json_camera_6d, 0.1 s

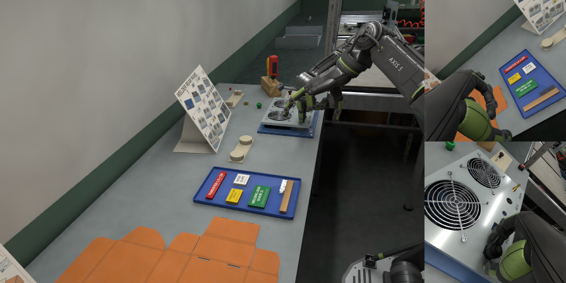R 397 -105 1458, 7 89 46, 32 -46 83, 32, tips 15 23 124, 24 70 125, 6 70 125, -10 40 64, -21 39 58. L 279 -68 858, 8 88 47, 93 10 -35, 61, tips 14 -6 125, 19 -31 88, 4 -132 119, -9 -33 68, -19 -34 62. Base. Camera 690, -7 -88 -47
{"right": {"position": [0.397, -0.105, 1.458], "rotation": [-0.946, -0.086, 0.314, 0.317, -0.457, 0.831], "gripper": 0.032, "thumb": [0.015, 0.023, 0.124], "index": [0.024, 0.070, 0.125], "middle": [0.006, 0.070, 0.125], "ring": [-0.010, 0.040, 0.064], "little": [-0.021, 0.039, 0.058]}, "left": {"position": [0.279, -0.068, 0.858], "rotation": [0.349, -0.468, 0.812, 0.933, 0.098, -0.346], "gripper": 0.061, "thumb": [0.014, -0.006, 0.125], "index": [0.019, -0.031, 0.088], "middle": [0.004, -0.132, 0.119], "ring": [-0.009, -0.033, 0.068], "little": [-0.019, -0.034, 0.062]}, "base": [0.000, 0.000, 0.000]}

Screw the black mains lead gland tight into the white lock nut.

{"right": {"position": [0.398, -0.105, 1.458], "rotation": [-0.990, 0.122, -0.076, -0.124, -0.449, 0.885], "gripper": 0.032, "thumb": [0.015, 0.023, 0.124], "index": [0.024, 0.070, 0.125], "middle": [0.006, 0.071, 0.125], "ring": [-0.010, 0.040, 0.066], "little": [-0.021, 0.039, 0.059]}, "left": {"position": [0.279, -0.069, 0.857], "rotation": [0.349, -0.468, 0.812, 0.933, 0.098, -0.345], "gripper": 0.061, "thumb": [0.014, -0.005, 0.125], "index": [0.019, -0.031, 0.088], "middle": [0.004, -0.132, 0.119], "ring": [-0.010, -0.033, 0.067], "little": [-0.018, -0.034, 0.062]}, "base": [0.000, 0.000, 0.000]}
